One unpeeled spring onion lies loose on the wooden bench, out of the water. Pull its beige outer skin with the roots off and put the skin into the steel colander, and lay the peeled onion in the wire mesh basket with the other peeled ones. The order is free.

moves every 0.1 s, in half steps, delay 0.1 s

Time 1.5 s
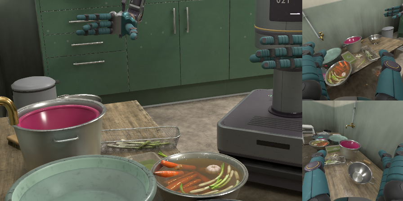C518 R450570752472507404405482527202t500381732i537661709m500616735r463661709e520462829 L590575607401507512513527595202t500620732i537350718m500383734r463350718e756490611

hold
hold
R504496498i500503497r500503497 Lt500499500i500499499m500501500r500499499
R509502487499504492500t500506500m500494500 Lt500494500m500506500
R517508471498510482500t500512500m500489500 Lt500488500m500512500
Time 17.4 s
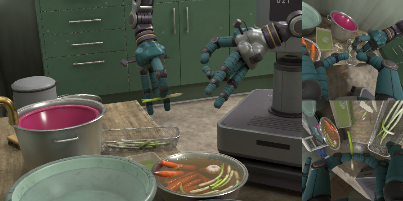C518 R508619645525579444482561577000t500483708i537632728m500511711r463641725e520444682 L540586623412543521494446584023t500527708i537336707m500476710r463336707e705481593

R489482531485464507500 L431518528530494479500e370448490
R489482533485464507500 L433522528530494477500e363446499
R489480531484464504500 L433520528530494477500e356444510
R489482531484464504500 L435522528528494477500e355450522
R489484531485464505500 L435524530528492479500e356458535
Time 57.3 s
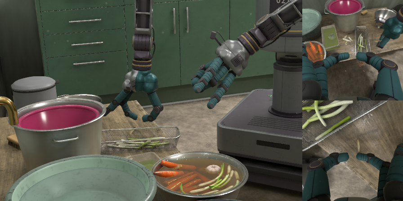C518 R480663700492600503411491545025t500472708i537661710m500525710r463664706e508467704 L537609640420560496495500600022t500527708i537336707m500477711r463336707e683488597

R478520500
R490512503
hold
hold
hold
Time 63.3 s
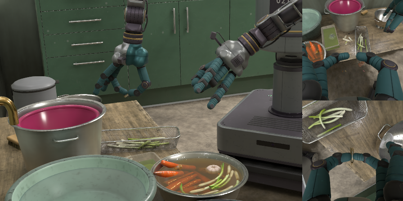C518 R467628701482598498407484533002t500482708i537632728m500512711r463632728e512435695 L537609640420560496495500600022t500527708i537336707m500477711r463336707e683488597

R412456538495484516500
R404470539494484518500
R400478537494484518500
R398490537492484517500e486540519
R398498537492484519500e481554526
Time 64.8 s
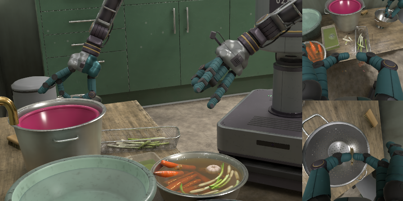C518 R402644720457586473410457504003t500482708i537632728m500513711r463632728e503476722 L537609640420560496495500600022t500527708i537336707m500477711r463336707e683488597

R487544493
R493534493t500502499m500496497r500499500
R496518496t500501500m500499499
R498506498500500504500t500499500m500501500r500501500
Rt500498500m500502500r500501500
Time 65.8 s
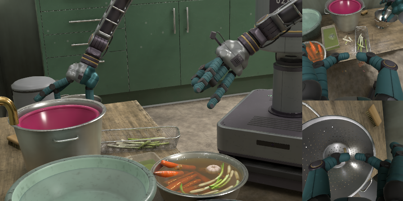C518 R399654719455585473411454505020t500474708i537649718m500522711r463651717e507492729 L537609640420560496495500600022t500527708i537336707m500477711r463336707e683488597

Ri500513491r500511491
Ri500509492r500507494
Ri500506495
R504494500i500503497r500503498
hold
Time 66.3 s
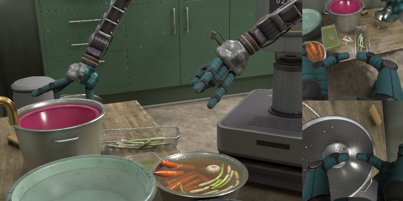C518 R399654719455585473411454505023t500473708i537664707m500524711r463664707e507492729 L537609640420560496495500600022t500527708i537336707m500477711r463336707e683488597

hold
hold
R506480503
R510464503r500502498
R512444501
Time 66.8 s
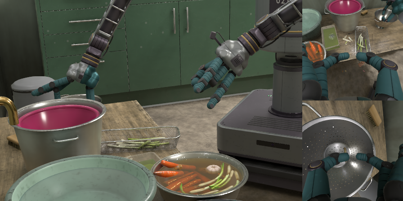C518 R399652719455585473411454505023t500473708i537664707m500524711r463662708e506491728 L537609640420560496495500600022t500527708i537336707m500477711r463336707e683488597

R518434504e487434467
R524420504r500503497
R532408505500500500500
R538404506500500504500
R546404506497498510500
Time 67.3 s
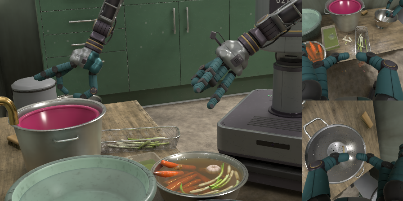C518 R405632720451583473413451505023t500473708i537664707m500524711r463661709e503465716 L537609640420560496495500600022t500527708i537336707m500477711r463336707e683489597

R554410507497498514500r500504496e511432447
R561416510496500516500
R567426510496500516500
R571438515496500516500
R567452514496498516500
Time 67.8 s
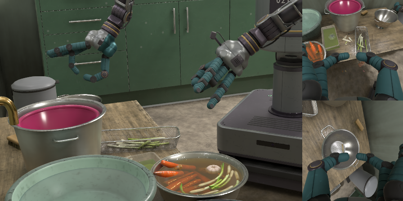C518 R421612722440575471421439506023t500474708i537664707m500524711r463661710e507450702 L537609640420560496495500600022t500527708i537336707m500477711r463336707e683489597

R559464512497498514500
R547478509497500510500
R535486507497500506500
R520492504
hold
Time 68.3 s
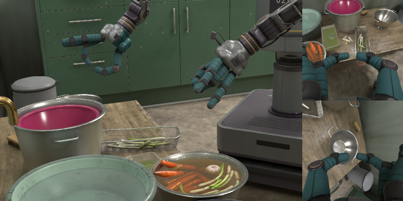C518 R431606725435569470426433507023t500473708i537664707m500524711r463661710e509449698 L537609640420560496495500600022t500527708i537336707m500477711r463336707e683488597

R502496500498500500500
hold
hold
hold
hold
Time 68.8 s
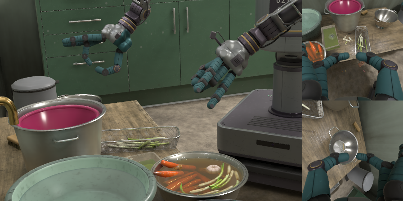C518 R431606725435569470426433507023t500474708i537664707m500524711r463661710e509449698 L537609640420560496495500600022t500527708i537336707m500477711r463336707e683488597

hold
hold
hold
hold
hold
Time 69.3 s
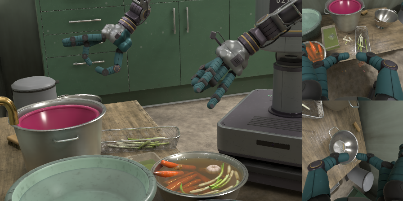C518 R431606725435569469426433507023t500474708i537664707m500524711r463661710e509449699 L537609640420560496495500600022t500527708i537336707m500477711r463336707e683488597

done
